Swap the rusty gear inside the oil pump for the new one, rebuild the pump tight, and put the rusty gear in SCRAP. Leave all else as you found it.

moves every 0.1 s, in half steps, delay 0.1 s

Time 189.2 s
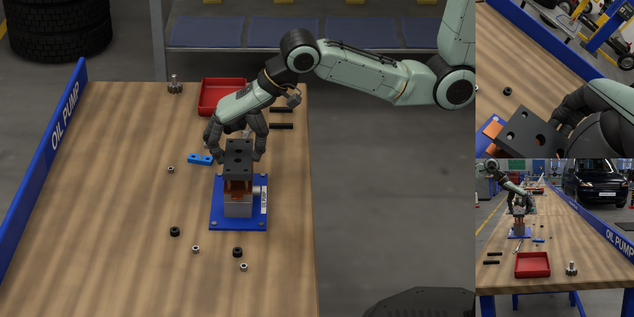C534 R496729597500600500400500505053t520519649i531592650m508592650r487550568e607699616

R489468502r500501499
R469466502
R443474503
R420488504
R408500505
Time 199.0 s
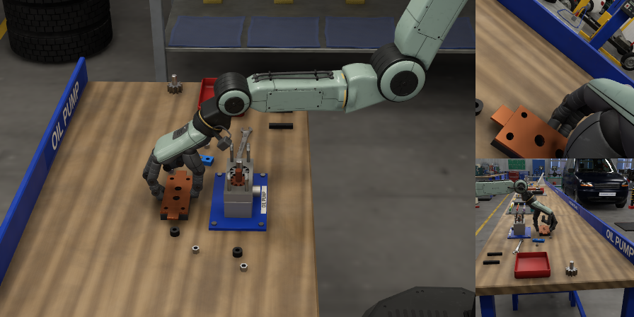C534 R463755599500600500400500505053t520520649i530592650m509592649r487552568e578692613

hold
Rt500507499i500497500m500497500
R502502501t501500500i500499500m500499500
Rt500499500i500501500m500501500
Rt500499500
R501502498t500499500i500501500m500501500
Rt500499500i500501500m500501500
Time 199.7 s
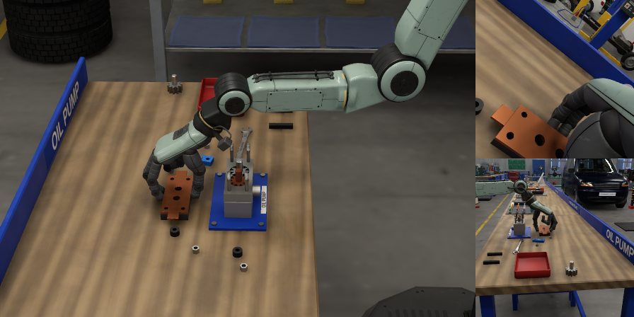C534 R463755599500600500400500505057t520518649i530594650m509594650r487552568e578692613

R500500500t500495500i500505500m500505500r500500501
Rt500494500i500507500m500507500r500498505
Rt500496500i500505500m500505500r500499506
Ri500501500m500502500r500499506
R500496500r500499506
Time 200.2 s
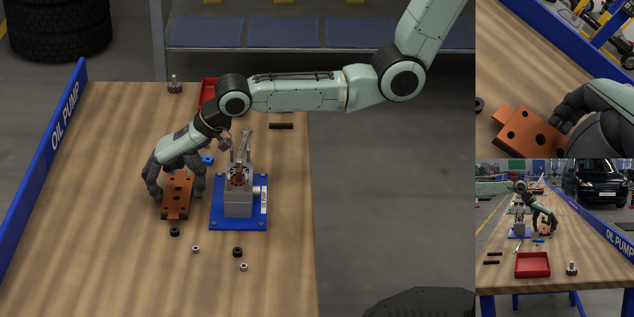C534 R463756599500600500400500505069t520513649i531600650m509600650r487551573e578692613

R500488500r500498505
R500480500r500498504
R500474500
R500476500
R500488500
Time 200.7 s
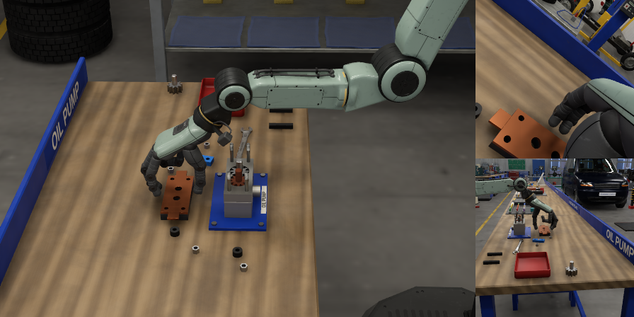C534 R463751599500600500400500505069t520512649i530600650m509600650r487548579e579693613

hold
hold
R500484500t500501500i500498500m499498500
R500464500t500505500i500495500m499495500
R500444500t500508500i500492500m500492500
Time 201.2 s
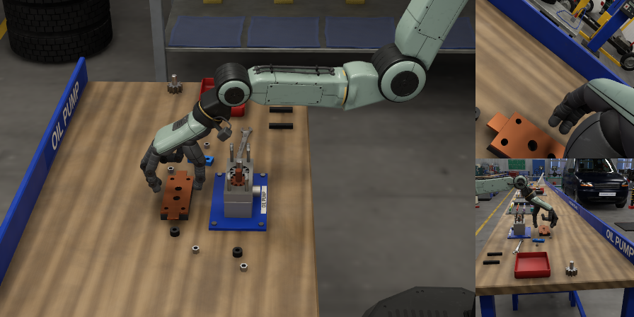C534 R463747599500600500400500505067t520513649i530598650m508599650r487548580e579693613

R500426500t499511500i500490500m500490500
R500410500t499511500i500489500m500489500
R507406497t500510500i500489500m500489500
R537430493t500510500i500489500m500489500
R572462485t500510500i500495500m500493500
